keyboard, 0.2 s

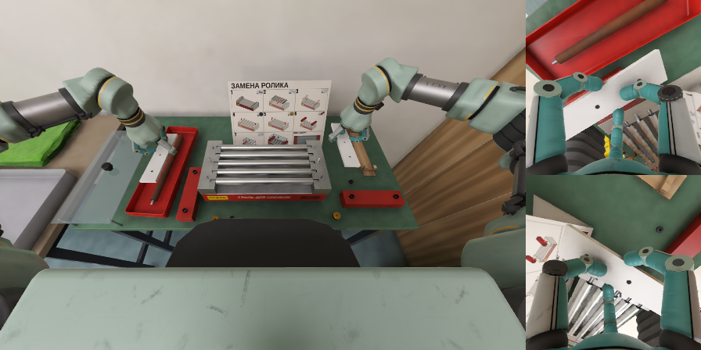R 293 473 463, 0 99 14, -1 14 -99, 37, tips 0 -18 129, 29 7 134, -29 7 134. L -344 466 400, 1 99 14, 1 -14 99, 37, tips 0 19 131, 29 -8 135, -29 -8 135. Base. Head 0 57. Camera 657, 0 84 54, 100 0 0

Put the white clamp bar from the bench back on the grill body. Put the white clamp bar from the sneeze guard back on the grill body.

R> a35 s14 x15 L> d51 f1 w10 q1 x14
